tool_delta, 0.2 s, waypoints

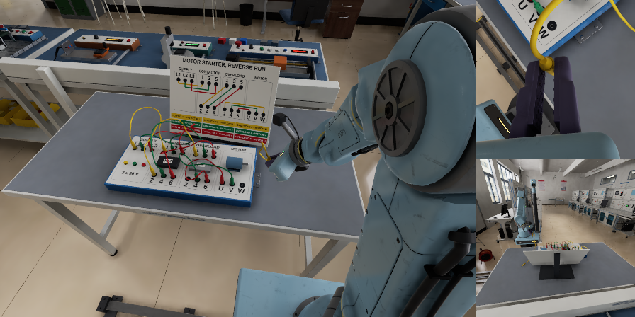R 94 467 389, -54 75 38, 58 1 82, 10. Base. Head 8 50. Camera 1480, 0 76 64, 100 0 0

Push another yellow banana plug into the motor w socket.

R520490549498516502490 B500500500
